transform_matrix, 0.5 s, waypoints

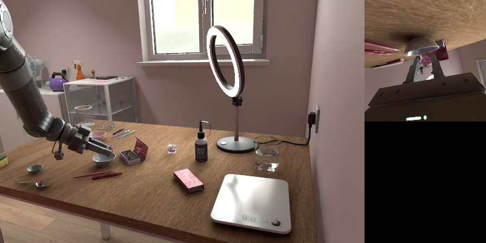R 322 640 50, 84 -11 -53, 13 99 1, 30. Camera 251 -243 393, 35 89 -29, 92 -38 -4
matrix: -0.525 0.130 0.841 0.322 0.075 0.991 -0.106 0.640 -0.848 0.007 -0.531 0.050; gripper: 0.030

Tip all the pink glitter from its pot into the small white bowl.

matrix: -0.207 0.128 0.970 0.317 0.035 0.992 -0.123 0.640 -0.978 0.008 -0.209 0.067; gripper: 0.027
